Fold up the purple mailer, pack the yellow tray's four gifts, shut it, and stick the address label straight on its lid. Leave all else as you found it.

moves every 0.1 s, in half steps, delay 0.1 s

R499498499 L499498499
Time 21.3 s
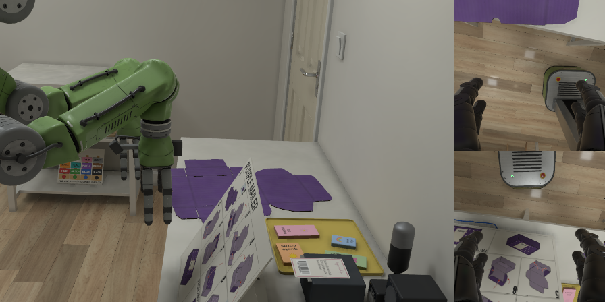C521 R467625502500600500481500598126t518426647i518574647m482574647r482426647e414580449 L439643596500600500519500402126t518574647i518426647m482426647r482574647e387586539

hold
Re500498500 Le500514500
hold
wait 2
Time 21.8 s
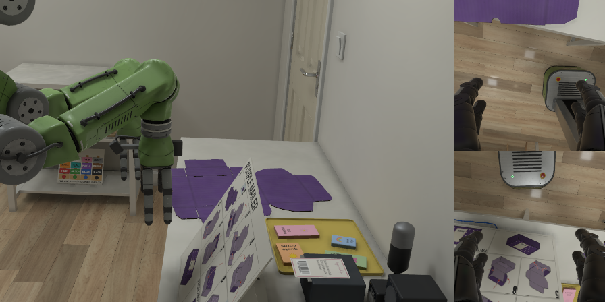C521 R467625502500600500481500598126t518426647i518574647m482574647r482426647e414580449 L439643596500600500519500402126t518574647i518426647m482426647r482574647e387588539

R497500497
hold
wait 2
B500501500
B501504499
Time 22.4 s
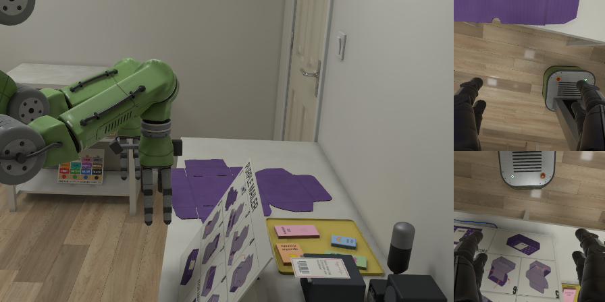C521 R467625502500600500481500598126t518426647i518574647m482574647r482426647e414579449 L439643596500600500519500402126t518574647i518426647m482426647r482574647e387588539

B501510499
B502515498
B503520498
B504525497
